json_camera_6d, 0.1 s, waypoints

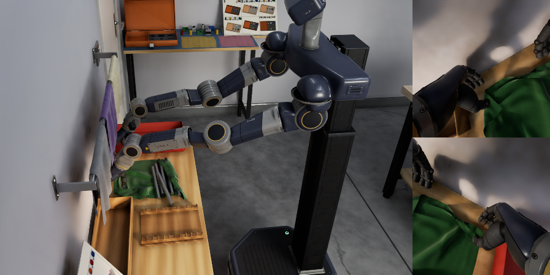R -355 91 1737, 13 91 39, -99 16 -3, 40, tips 15 19 124, 21 74 125, 4 74 125, -13 75 121, -28 77 109. L -346 185 1580, 9 72 68, 99 -15 3, 41, tips 15 -19 125, 21 -75 125, 4 -75 125, -12 -75 122, -28 -77 109. Base. Camera 1057, 1 -84 -54
{"right": {"position": [-0.355, 0.091, 1.737], "rotation": [0.094, 0.384, -0.919, -0.987, 0.158, -0.034], "gripper": 0.040, "thumb": [0.015, 0.019, 0.124], "index": [0.021, 0.074, 0.125], "middle": [0.004, 0.074, 0.125], "ring": [-0.013, 0.075, 0.121], "little": [-0.028, 0.077, 0.109]}, "left": {"position": [-0.346, 0.185, 1.580], "rotation": [-0.119, -0.674, 0.729, 0.989, -0.146, 0.026], "gripper": 0.041, "thumb": [0.015, -0.019, 0.125], "index": [0.021, -0.075, 0.125], "middle": [0.004, -0.075, 0.125], "ring": [-0.012, -0.075, 0.122], "little": [-0.028, -0.077, 0.109]}, "base": [0.000, 0.000, 0.000]}

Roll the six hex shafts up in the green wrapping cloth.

{"right": {"position": [-0.359, 0.064, 1.719], "rotation": [0.114, 0.386, -0.916, -0.993, 0.057, -0.100], "gripper": 0.041, "thumb": [0.015, 0.019, 0.124], "index": [0.021, 0.074, 0.125], "middle": [0.004, 0.075, 0.125], "ring": [-0.013, 0.075, 0.121], "little": [-0.028, 0.077, 0.109]}, "left": {"position": [-0.346, 0.158, 1.562], "rotation": [-0.097, -0.677, 0.729, 0.995, -0.041, 0.094], "gripper": 0.041, "thumb": [0.015, -0.018, 0.124], "index": [0.021, -0.075, 0.125], "middle": [0.004, -0.075, 0.125], "ring": [-0.012, -0.075, 0.122], "little": [-0.028, -0.077, 0.109]}, "base": [0.000, 0.000, 0.000]}
